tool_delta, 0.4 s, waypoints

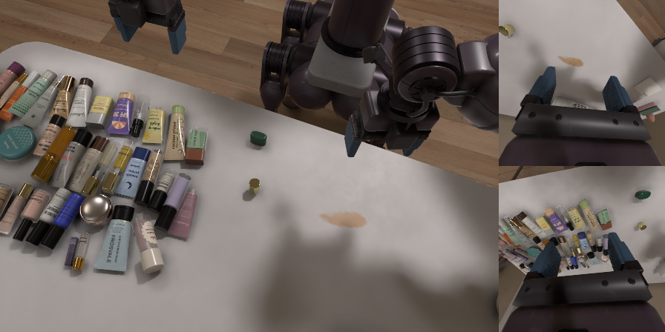R -152 452 498, 0 100 1, 95 0 -31, 79. L 214 507 323, 1 100 0, 100 -1 3, 79. Camera 1423, 1 88 48, 100 -2 0

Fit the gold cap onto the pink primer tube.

R417505549501499495490 L511407545500499449490
